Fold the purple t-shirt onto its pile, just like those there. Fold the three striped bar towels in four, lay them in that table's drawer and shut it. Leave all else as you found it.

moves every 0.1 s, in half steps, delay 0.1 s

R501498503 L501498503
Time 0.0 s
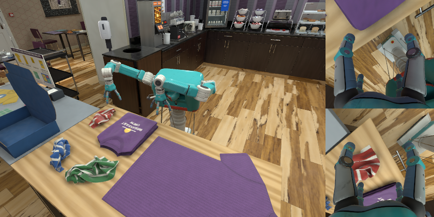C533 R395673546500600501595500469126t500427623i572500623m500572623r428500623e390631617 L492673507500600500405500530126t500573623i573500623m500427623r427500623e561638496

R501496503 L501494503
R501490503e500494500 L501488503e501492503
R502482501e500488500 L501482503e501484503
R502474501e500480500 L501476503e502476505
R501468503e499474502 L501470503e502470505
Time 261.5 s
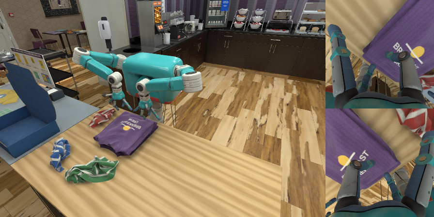C533 R422663496499600500549500587033t500477623i596500608m500523623r403500608e364583528 L470663469500600500452500413033t500523623i593500612m500477623r405500610e534592442

hold
hold
hold
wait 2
R480490490495500502500t500496500m500503500
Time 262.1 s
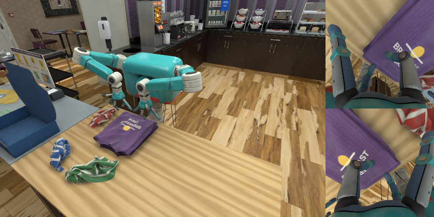C533 R422663496499600500549500587033t500477623i596500608m500523623r403500608e364583528 L470663469500600500452500413033t500523623i593500612m500477623r405500610e534592442

R459482479491498504500
R440478467485500508500e477484531
R428478461482500509500t500499500e475484537
R423478457481500511500
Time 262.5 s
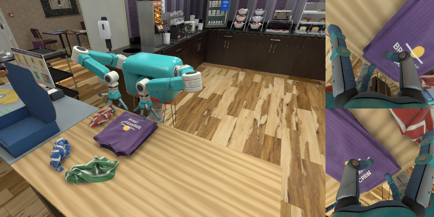C533 R412660490495600492549509587039t500473623i596500608m500526623r403500608e359580535 L470663469500600500452500413033t500523623i593500612m500477623r405500610e534592442

R423482457481500511500
R423486457481500511500
R422490458481498511500
R422496458481498511500
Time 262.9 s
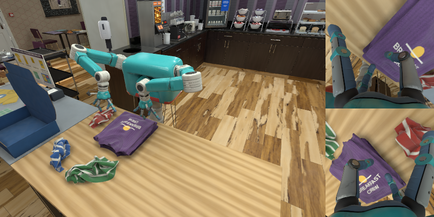C533 R395657480488597478547525585039t500473623i596500608m500526623r403500608e353581541 L470663469500600500452500413033t500523623i593500612m500477623r405500610e534592442

R423498457481500511500
R424502455482502509500e486512515
R424506455484500510500e487512512
R426510456484500510500
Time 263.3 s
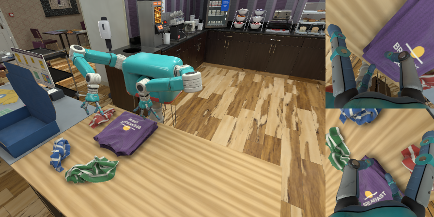C533 R378657470482592466545539581039t500473623i596500608m500526623r403500608e350584545 L470664469500600500452500413033t500523623i593500612m500477623r405500610e534592442

R425514457484500510500
R425518457482500509500
R426520456482500509500
R431522458484500510500
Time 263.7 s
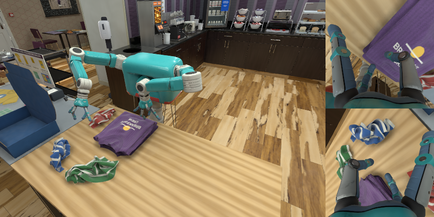C533 R361661460476586455541551575039t500473623i596500608m500526623r403500608e347590546 L470663469500600500452500413033t500523623i593500612m500477623r405500610e534592442

R440522463487500509500e497524492
R455518473490500506500
R469512482491500504500
R482504491
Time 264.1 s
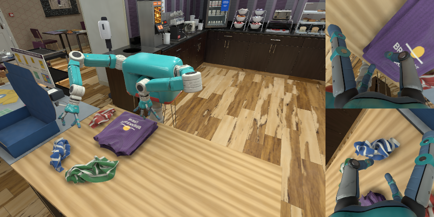C533 R349666452471580448538560571039t500473623i596500608m500526623r403500608e346595544 L470663469500600500452500413033t500523623i593500612m500477623r405500610e534592442

hold
hold
hold
R501498503
hold
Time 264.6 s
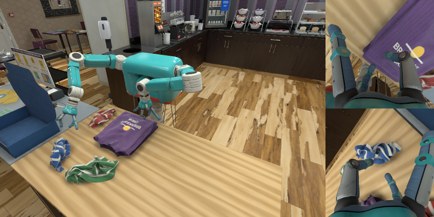C533 R348667451471579446538561569039t500473623i596500608m500526623r403500608e346595544 L470663469500600500452500413033t500523623i593500612m500477623r405500610e534592442

hold
R501496503
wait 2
R499496493500508496500t500504500m500497500
R498498481500514491500t500505498i499500501m500492497r501500501
R498502472501520485500t500503500i500500501m500497500r501500500
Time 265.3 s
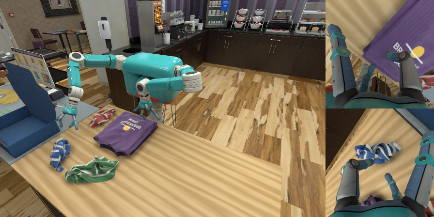C533 R348666450471580447542560568036t500475623i596500608m500525623r403500608e347596542 L470663469500600500452500413033t500523623i593500612m500477623r405500610e534592442

R498504470501524480500t500506498i499500501m500492497r502500501
R496508469501526480500t500499501i499500500m500502501r499500499
R495510470500526482500i500500499
R496514473500526482500t500497501i502500498m500504502
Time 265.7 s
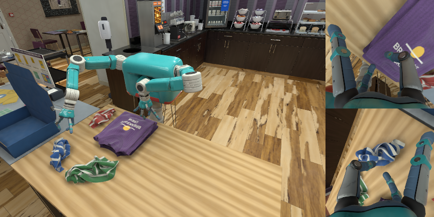C533 R347669443473584453561553559028t500479622i593500611m500520622r404500609e351600535 L470663469500600500452500413033t500523623i593500612m500477623r405500610e534592442

R495514475501526480500i502500498
R494516477503524481500
R495518479502522483500
R494524481501516489500i502500498
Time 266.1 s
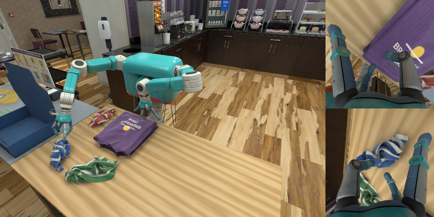C533 R345673438477588459578542547033t500477623i592500612m500523623r403500608e356606528 L470663469500600500452500413033t500523623i593500612m500477623r405500610e534592442

R494530486i502500498
R496534487i502500498
R496534489i502500498
R497528492
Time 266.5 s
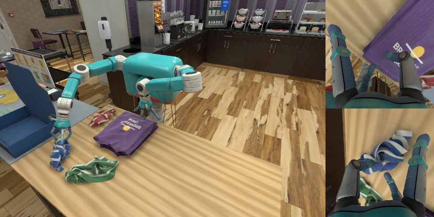C533 R344680434477589461581539543033t500477623i591500613m500523623r403500608e360613524 L470663469500600500452500413033t500523623i593500612m500477623r405500610e534592442

R497520496i504500497
R498508499
hold
Ri503500497
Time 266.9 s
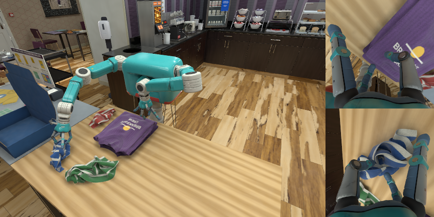C533 R343684433477589461581540543033t500477623i593500612m500523623r403500608e361616523 L470663469500600500452500413033t500523623i593500612m500477623r405500610e534592442

Ri503500497
Rm500499500
Rt500504500m500495500
R502498501
Rt500504500m500495500
Rt500504500m500495500
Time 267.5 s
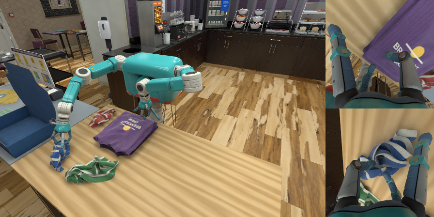C533 R344684433477589461581540543026t500480623i593500611m500520623r403500608e361616523 L470663469500600500452500413033t500523623i593500612m500477623r405500610e534592442

Rt500504500m500495500
Rt500504500m500494500
Rt500504500m500494499
Rt500504500m500494499
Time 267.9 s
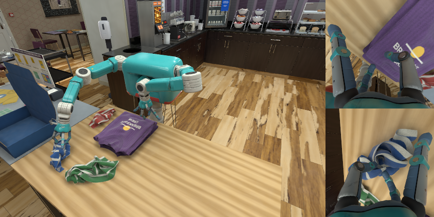C533 R344684433477589461581540543016t500485623i593500611m500514624r403500608e361616523 L470663469500600500452500413033t500523623i593500612m500477623r405500610e534592442

Rt500504500m500494500
Rt500504500
Rt500505500m500495500
Rt500505500m500494500
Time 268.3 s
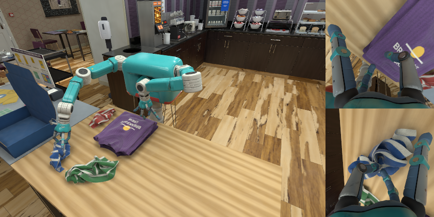C533 R344684433477589461581540543005t500490623i593500611m500508624r403500608e361616523 L470663469500600500452500413033t500523623i593500612m500477623r405500610e534592442

Rt500505500m500493502
Rt500505500m500493501
Rt500506499m500492499
Rt500507499
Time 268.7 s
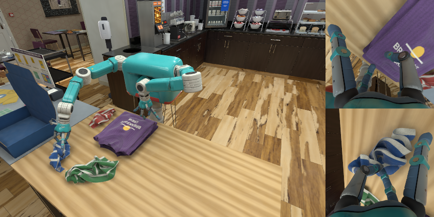C533 R344684433477589461581540543000t500492625i593500611m500506627r403500608e361616523 L470663469500600500452500413033t500523623i593500612m500477623r405500610e534592442

Rt500509495m500484493r501500501
Rt500519488i500500499m500469481r505500504
Rt500527479i498500502m500457466
Rt500529478i496500503m500456464r505500504
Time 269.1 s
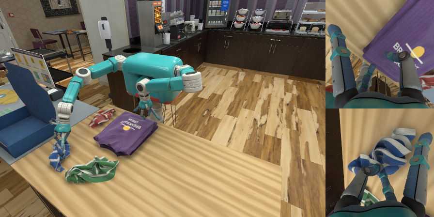C533 R344684433477589461581540543000t500492625i592500612m500505627r406500610e361616523 L470663469500600500452500413033t500523623i593500612m500477623r405500610e534592442

Ri495500503r505500504
Ri496500503r505500504
R500498500498500499500i494500504r506500504
Ri494500504r506500504
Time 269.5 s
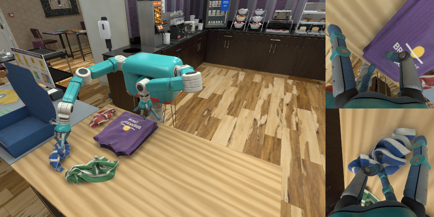C533 R344684433477589461581540543000t500492625i587500616m500505627r411500615e361616523 L470663469500600500452500413033t500523623i593500612m500477623r405500610e534592442

Ri497500502r506500504
R502498501i498500501r506500503
R502500501r506500503
Ri498500501r506500503
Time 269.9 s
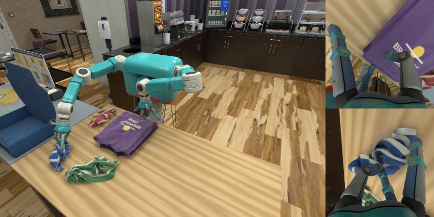C533 R344684433478589460581540543000t500492625i583500619m500505627r418500618e361616523 L470663469500600500452500413033t500523623i593500612m500477623r405500610e534592442

Ri498500501r505500503
R502498501i498500501
Ri498500501r502500501
Ri498500501
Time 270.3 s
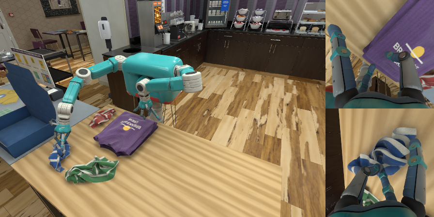C533 R344685433478589460581540543000t500492625i580500620m500505627r424500622e361616523 L470663469500600500452500413033t500523623i593500612m500477623r405500610e534592442

Ri498500501
Ri498500501
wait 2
Ri499500500
R501492503500498500500
R504480506502496501500i499500500
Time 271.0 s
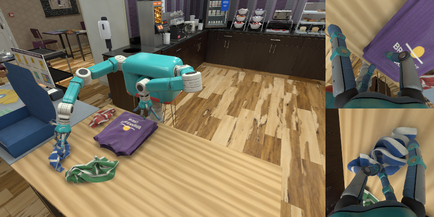C533 R344685433478589460581540543000t500492625i577500621m500505627r425500622e361616523 L470663469500600500452500413033t500523623i593500612m500477623r405500610e534592442

R504464509503492504500i498500501
R504452513502490505500
R507444517504488506500
R508444520504486505500
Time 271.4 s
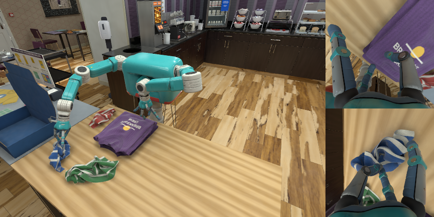C533 R344677435478589460577541548000t500492625i576500622m500505627r425500622e358609526 L470663469500600500452500413033t500523623i593500612m500477623r405500610e534592442

R509444518504486505500
R511446519504486506500
R512444520504484506500e491454518
R511446522504484506500e491458518
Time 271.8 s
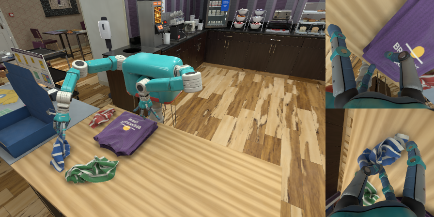C533 R347666439478589461570542558000t500492625i575500622m500505627r425500622e355601531 L470663469500600500452500413033t500523623i593500612m500477623r405500610e534592442

R511448523504486506500
R511454522504488506500
R511460519504488506500
R510466516503490504500
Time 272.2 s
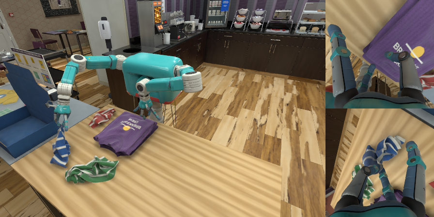C533 R349656443478589461561544566000t500492625i575500622m500505627r425500622e353594535 L470663469500600500452500413033t500523623i593500612m500477623r405500610e534592442

R508478511501494503500
R504488506
hold
hold
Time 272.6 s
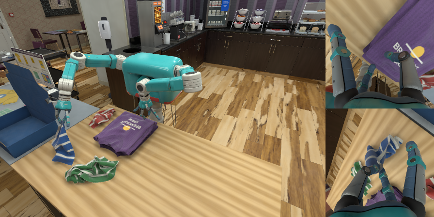C533 R350653445478589461558544568000t500492625i575500622m500505627r425500622e352592536 L470663469500600500452500413033t500523623i593500612m500477623r405500610e534592442

hold
hold
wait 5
R501494503
R504478506499496502500
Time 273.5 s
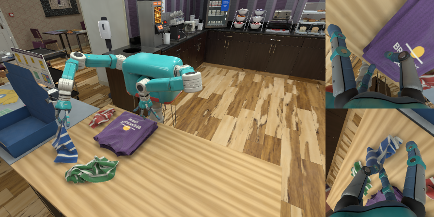C533 R350653445478589461558544568000t500492625i575500622m500505627r425500622e352592536 L470663469500600500452500413033t500523623i593500612m500477623r405500610e534592442

R507456513500492504500
R511438519499490506500
R511426522499490506500
R514424525499488506500
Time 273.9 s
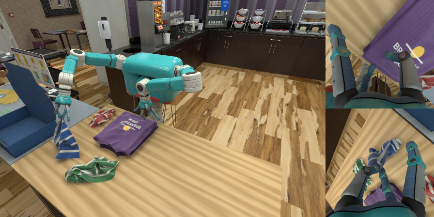C533 R352641448477588459552547572000t500492625i575500622m500505627r425500622e351586541 L470663469500600500452500413033t500523623i593500612m500477623r405500610e534592442

R515424528500488509500
R515424528498490508500
R517424529499490506500
R518426531497494505500
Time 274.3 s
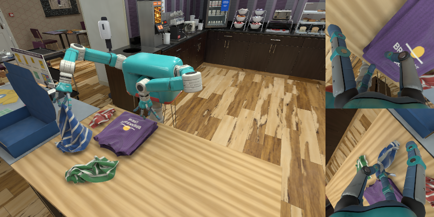C533 R355625453476587456543550575000t500492625i575500622m500505627r425500622e351579547 L470663469500600500452500413033t500523623i593500612m500477623r405500610e534592442

R519428532495498504500
R523428534494500504500e505464534
R525430535494500504500
R523436534495500502500 L502496501
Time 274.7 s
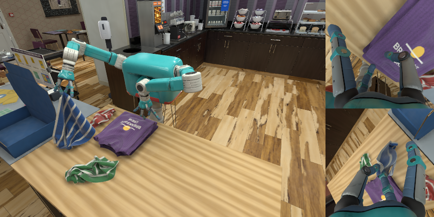C533 R359610460474584452541555573000t500492625i575500622m500505627r425500622e351571555 L470664469500600500452500413033t500523623i593500612m500477623r405500610e534593442

R522444531496500503500
R516456526496500503500
R513468518
R506482510
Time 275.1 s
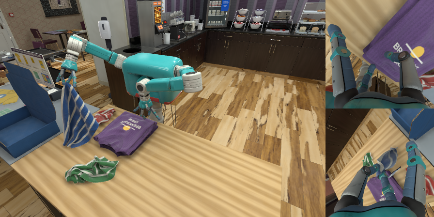C533 R363601466472582450540557572000t500492625i575500622m500505627r425500622e352568559 L470663469500600500452500413033t500523623i593500612m500477623r405500610e535592442

R503492504
hold
hold
R501496503
